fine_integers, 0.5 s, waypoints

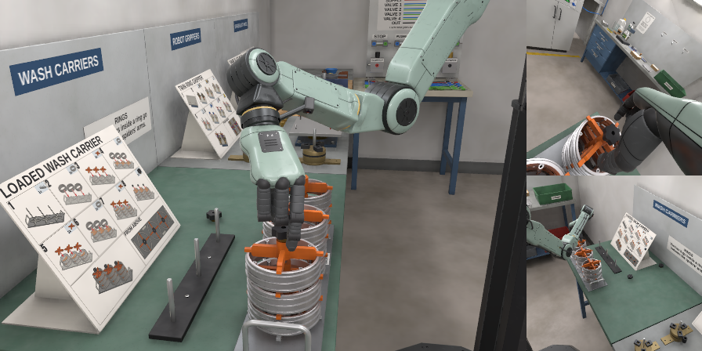R 456 486 193, 0 0 -100, -38 93 0, 49, tips 19 9 149, 19 103 150, 8 52 89, -13 48 79. Base. Camera 369 1184 543, 16 -92 -35, -99 -16 -2
45620,48647,19307,-6069,30800,-16,4945,1926,908,14862,1939,10299,15014,771,5228,8932,-1341,4820,7936,0,0,0

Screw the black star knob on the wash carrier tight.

45608,48619,19120,-4305,31101,-31,3710,1925,1747,14864,1943,9419,15015,797,5223,8920,-1339,4820,7947,20,0,-3
